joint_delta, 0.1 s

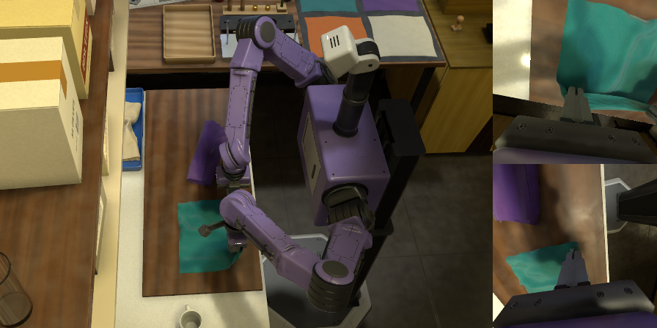R joints 138 4 56 114 -30 -62 7, 352 28 51, 0 0 -100, -100 2 0, 2. L joints 145 56 40 135 85 84 41, 361 204 61, 0 0 -100, 3 -100 0, 3. Torso joints 743. Base. Camera 494 979 1540, -11 -58 -81, -99 10 6

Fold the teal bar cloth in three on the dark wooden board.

R481506497472498479489501 L481474514452518499474501 B500500500
